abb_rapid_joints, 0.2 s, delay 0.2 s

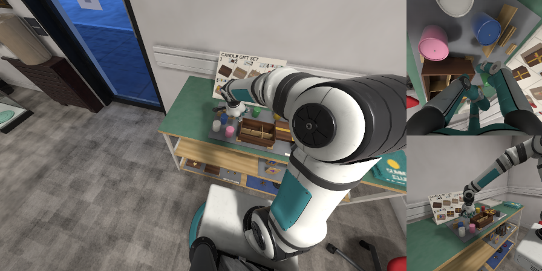R joints -28 14 113 -32 43 85, 570 169 119, 37 -21 -91, 73 -54 42, 51, tips 0 28 100, 18 -6 147, 21 30 147, -21 30 147, -18 -6 147. Torso joints 563. Base. Camera 10 207 697, 54 15 -83, 27 -96 0
MoveAbsJ [-27.8,14.4,113.0,-31.5,42.7,85.4], vmax, fine, tool0;
g_MoveTo 51.1;
Set_thumb [0.0,27.5,100.0];
Set_index [17.6,-5.7,146.6];
Set_middle [21.1,29.8,146.9];
Set_ring [-21.1,29.9,146.9];
Set_little [-17.7,-5.6,146.6];
Set_torso [562.8];
Set_base [0.0,0.0,0.0];

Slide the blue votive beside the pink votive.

MoveAbsJ [-35.3,28.1,96.0,-31.8,58.0,103.7], vmax, fine, tool0;
g_MoveTo 51.4;
Set_index [17.7,-5.8,146.5];
Set_middle [21.2,29.8,146.5];
Set_ring [-21.6,29.8,146.5];
Set_little [-17.7,-5.8,146.5];
Set_base [0.0,0.1,0.0];
